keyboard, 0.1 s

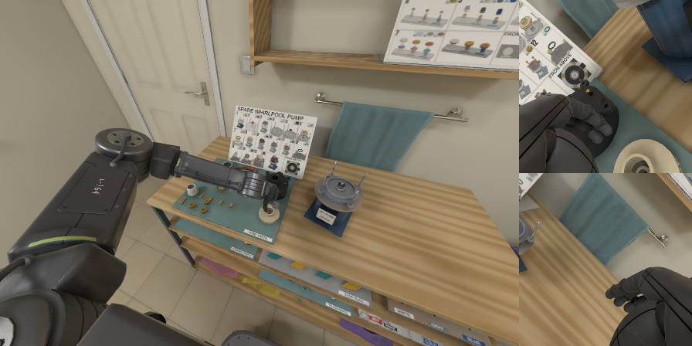R 478 226 146, 0 100 0, 31 0 95, 81, tips 13 -10 103, 18 89 104, 3 90 105, -11 90 102, -24 88 86. L 39 522 411, 0 100 0, -52 0 -85, 54, tips 13 -6 105, 20 -73 106, 5 -73 105, -8 -34 55, -18 -32 50. Base. Head 18 42. Camera 608, 0 67 74, 100 0 0

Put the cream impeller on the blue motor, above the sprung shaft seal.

L> f5
